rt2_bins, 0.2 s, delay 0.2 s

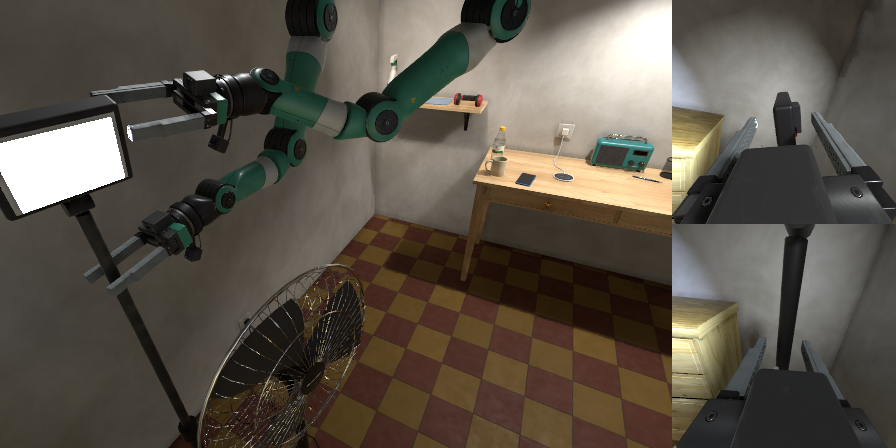R 624 -292 1306, 98 -15 -13, -15 -99 0, 52. L 547 -229 1544, 96 -29 7, -29 -89 34, 80. Base. Camera 873 203 1659, -78 -33 -54, -36 93 -4

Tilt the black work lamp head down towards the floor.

0 128 128 128 128 127 128 254 131 126 128 128 128 128 48 128 128 128
